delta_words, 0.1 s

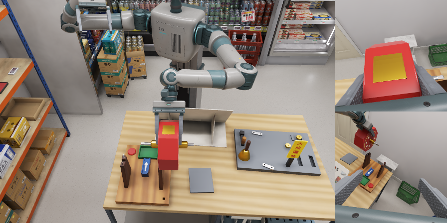R -362 605 1138, 18 51 -84, -93 -20 -32, 128. L -19 833 634, -3 72 -69, -100 0 5, 80. Base. Camera 1216, -2 72 69, 100 3 0

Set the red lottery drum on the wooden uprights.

R away 1 tipaway 0 L left 66 up 11 away 6 tipnear 1 cw 1 close 10 B500500500
